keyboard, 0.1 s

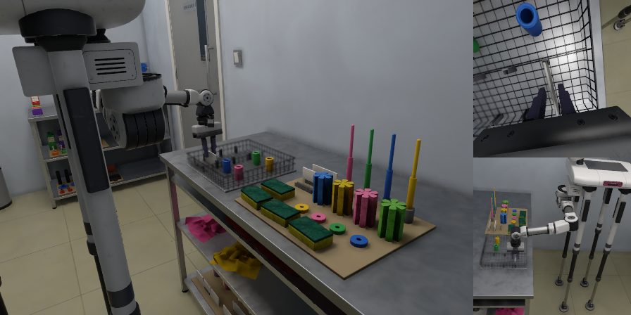R -127 416 1236, 6 99 -9, -85 0 -52, 24. Base. Camera 471, -2 33 94, 100 5 0

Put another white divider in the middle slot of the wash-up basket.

> d11 r11 s7
